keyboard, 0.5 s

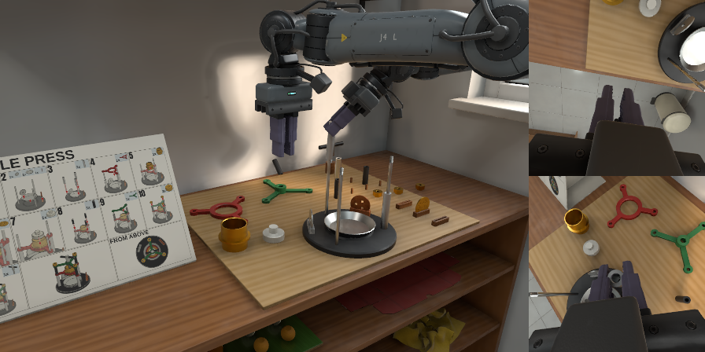R 163 245 967, -68 73 -1, -2 0 100, 16. L 34 224 732, -1 100 0, 86 1 51, 13. Base. Camera 505, 0 36 93, 100 1 0

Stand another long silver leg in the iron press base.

R> f109 x16
